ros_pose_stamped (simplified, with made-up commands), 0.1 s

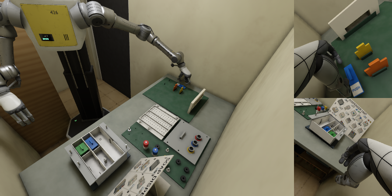R 505 -122 177, 7 6 -100, 76 64 9, 33, tips 14 26 135, 25 75 135, 6 76 135, -11 76 131. L 166 898 57, 0 0 -100, -80 -61 0, 28, tips 15 -20 123, 17 -81 123, 7 -47 80, -11 -43 72. Base. Camera 1049 342 752, -71 19 -67, 20 98 6
right_pose: {position: {x: 0.5051, y: -0.1223, z: 0.1775}, orientation: {x: 0.422, y: 0.905, z: 0.040, w: 0.019}}
right_gripper: {position: 0.0332}
right_thumb: {thumb_x: 0.0145, thumb_y: 0.0261, thumb_z: 0.1345}
right_index: {index_x: 0.0246, index_y: 0.0751, index_z: 0.1352}
right_middle: {middle_x: 0.0063, middle_y: 0.0758, middle_z: 0.1352}
right_ring: {ring_x: -0.0112, ring_y: 0.0761, ring_z: 0.1313}
left_pose: {position: {x: 0.1657, y: 0.8978, z: 0.0567}, orientation: {x: -0.896, y: 0.444, z: 0.000, w: 0.000}}
left_gripper: {position: 0.0284}
left_thumb: {thumb_x: 0.0146, thumb_y: -0.0197, thumb_z: 0.1225}
left_index: {index_x: 0.0168, index_y: -0.0813, index_z: 0.1234}
left_middle: {middle_x: 0.0071, middle_y: -0.0474, middle_z: 0.0804}
left_ring: {ring_x: -0.0107, ring_y: -0.0435, ring_z: 0.0717}
base: {forward: 0.0000, left: 0.0000, turn_left: 0.000}

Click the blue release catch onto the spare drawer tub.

right_pose: {position: {x: 0.5050, y: -0.1226, z: 0.1775}, orientation: {x: 0.422, y: 0.905, z: 0.040, w: 0.019}}
right_gripper: {position: 0.0333}
right_thumb: {thumb_x: 0.0146, thumb_y: 0.0261, thumb_z: 0.1346}
right_index: {index_x: 0.0246, index_y: 0.0753, index_z: 0.1353}
right_middle: {middle_x: 0.0063, middle_y: 0.0754, middle_z: 0.1353}
right_ring: {ring_x: -0.0112, ring_y: 0.0761, ring_z: 0.1314}
left_pose: {position: {x: 0.1662, y: 0.8953, z: 0.0573}, orientation: {x: -0.896, y: 0.444, z: 0.000, w: 0.000}}
left_thumb: {thumb_x: 0.0146, thumb_y: -0.0196, thumb_z: 0.1225}
left_index: {index_x: 0.0168, index_y: -0.0814, index_z: 0.1234}
left_middle: {middle_x: 0.0071, middle_y: -0.0474, middle_z: 0.0805}
left_ring: {ring_x: -0.0100, ring_y: -0.0435, ring_z: 0.0712}
